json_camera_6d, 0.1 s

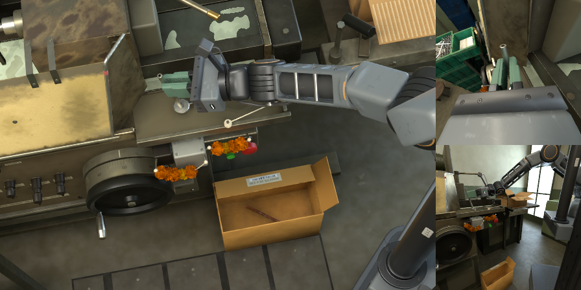R -88 -113 1379, -96 2 28, 9 -92 38, 9. Camera 2188, -6 -39 -92
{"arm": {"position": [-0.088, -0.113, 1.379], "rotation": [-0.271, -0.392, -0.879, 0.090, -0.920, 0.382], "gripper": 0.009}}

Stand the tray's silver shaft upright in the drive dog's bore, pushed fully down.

{"arm": {"position": [-0.083, -0.112, 1.380], "rotation": [-0.218, -0.396, -0.892, 0.090, -0.918, 0.385], "gripper": 0.000}}
